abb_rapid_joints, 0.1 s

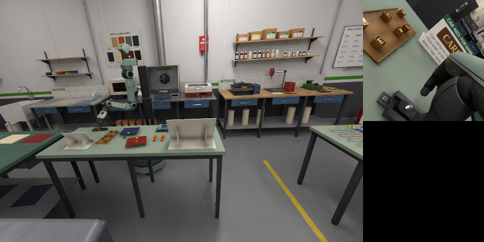R joints -41 -3 117 13 -71 -38, 411 359 68, 26 3 -96, 24 97 9, 22, tips 19 28 148, 20 85 150, 8 53 88, -13 48 80. Torso joints 723. Base. Camera -248 2131 730, -14 -91 -38, -98 18 -6
MoveAbsJ [-41.4,-2.8,116.6,13.4,-71.3,-38.3], vmax, fine, tool0;
g_MoveTo 22.0;
Set_thumb [19.4,27.9,148.5];
Set_index [19.9,85.0,150.4];
Set_middle [8.2,53.0,87.6];
Set_ring [-13.5,48.3,79.6];
Set_torso [723.4];
Set_base [0.0,0.0,0.0];

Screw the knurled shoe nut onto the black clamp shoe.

MoveAbsJ [-43.5,-6.5,119.0,14.6,-62.4,-31.3], vmax, fine, tool0;
g_MoveTo 21.6;
Set_thumb [18.8,27.7,148.5];
Set_index [20.4,85.2,149.6];
Set_middle [8.2,53.1,89.3];
Set_ring [-13.5,48.3,79.9];
